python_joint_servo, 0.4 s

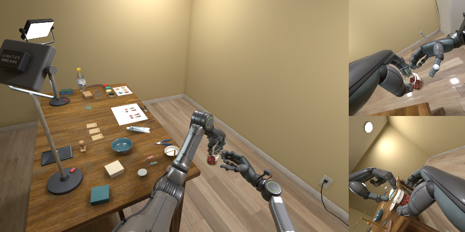R joints 34 -6 64 81 -41 9, 769 92 76, 0 100 0, 100 0 0, 76, tips 18 9 148, 25 102 150, 5 103 149, -15 103 145, -32 101 131. L joints 49 11 86 29 -96 -14, 770 150 121, 0 0 -100, -81 58 0, 34, tips 18 -29 148, 28 -81 149, 8 -82 149, -12 -52 67, -26 -50 60. Torso joints 792. Camera 21 190 747, 83 20 -52, 27 -96 6
right.servo_j([0.598, -0.100, 1.113, 1.419, -0.714, 0.156])
right.gripper.move(0.076)
right.move_thumb(0.018, 0.009, 0.148)
right.move_index(0.025, 0.102, 0.150)
right.move_middle(0.005, 0.103, 0.149)
right.move_ring(-0.015, 0.103, 0.145)
right.move_little(-0.032, 0.101, 0.131)
left.servo_j([0.852, 0.194, 1.500, 0.507, -1.678, -0.243])
left.gripper.move(0.034)
left.move_thumb(0.018, -0.029, 0.148)
left.move_index(0.028, -0.081, 0.149)
left.move_middle(0.008, -0.082, 0.149)
left.move_ring(-0.012, -0.052, 0.067)
left.move_little(-0.026, -0.050, 0.060)
torso.move(0.792)

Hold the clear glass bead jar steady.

right.servo_j([0.596, -0.100, 1.117, 1.417, -0.715, 0.160])
right.gripper.move(0.071)
right.move_thumb(0.018, 0.013, 0.148)
right.move_index(0.025, 0.101, 0.150)
right.move_middle(0.005, 0.102, 0.149)
right.move_ring(-0.015, 0.101, 0.145)
right.move_little(-0.033, 0.103, 0.130)
left.servo_j([0.861, 0.155, 1.499, 0.469, -1.683, -0.236])
left.gripper.move(0.019)
left.move_thumb(0.019, -0.040, 0.146)
left.move_index(0.027, -0.075, 0.148)
left.move_middle(0.008, -0.078, 0.147)
left.move_ring(-0.012, -0.051, 0.067)
left.move_little(-0.025, -0.049, 0.061)
